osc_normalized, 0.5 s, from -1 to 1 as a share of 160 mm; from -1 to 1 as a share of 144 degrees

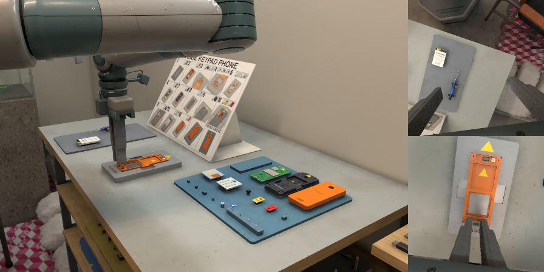R 453 -197 45, 0 0 -100, -45 -89 0, 15. L 612 168 258, 0 0 -100, 0 100 0, 128. Base. Camera -183 -811 402, 82 47 -33, 50 -87 0

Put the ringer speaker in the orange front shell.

[-0.004, -0.008, -0.042, 0.000, 0.000, 0.000, 0.80, -0.001, -0.004, 0.001, 0.000, 0.000, 0.000, -1.00, 0.000, 0.000, 0.000]
